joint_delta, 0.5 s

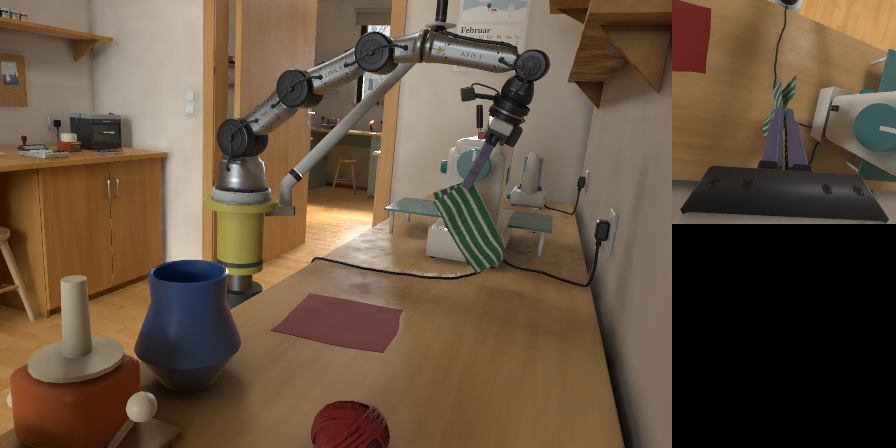R joints -43 52 5 41 7 104 -11, 358 374 215, -35 -17 -92, -78 60 18, 3. Camera 1186 -254 341, -90 38 -22, 37 92 6

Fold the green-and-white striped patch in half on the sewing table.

R436553480445497489558501
